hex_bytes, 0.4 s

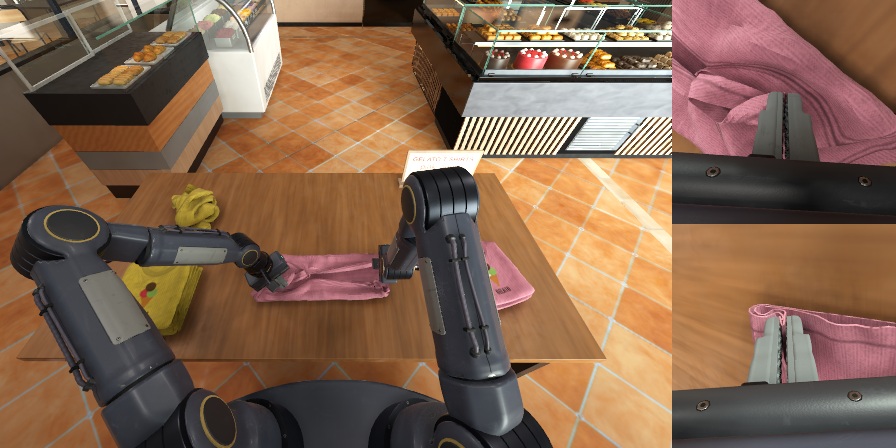R 155 769 502, 0 81 58, 1 58 -81, 4. L -164 751 413, 29 95 12, -80 30 -52, 2. Base. Head 0 49. Camera 1593, 0 75 66, 100 0 0

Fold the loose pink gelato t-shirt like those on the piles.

800800800800800800F3481680880981F80B80FFCA800800800800800
